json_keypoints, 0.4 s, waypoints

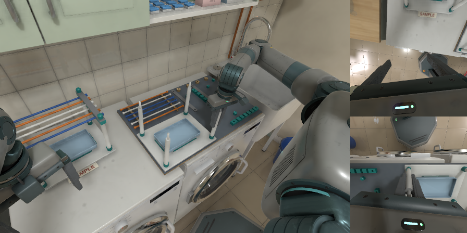R 391 -196 122, 2 -1 -100, 44 90 0, 17. L 533 434 265, 0 0 -100, 0 -100 0, 128. Base. Camera 232 422 736, 37 -61 -70, -81 -58 7
{"right": {"points": [389.5, -195.6, 241.9, 383.2, -212.9, 121.9, 399.8, -179.5, 122.0]}, "left": {"points": [532.9, 433.8, 384.8, 532.7, 359.7, 264.9, 532.5, 507.7, 264.8]}, "base": [0.0, 0.0, 0.000]}

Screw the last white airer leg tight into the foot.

{"right": {"points": [388.3, -194.7, 241.1, 373.4, -192.7, 120.9, 405.9, -192.1, 121.3]}, "left": {"points": [532.3, 433.9, 385.1, 532.3, 359.8, 265.2, 532.1, 507.8, 265.0]}, "base": [-0.1, 0.0, 0.000]}
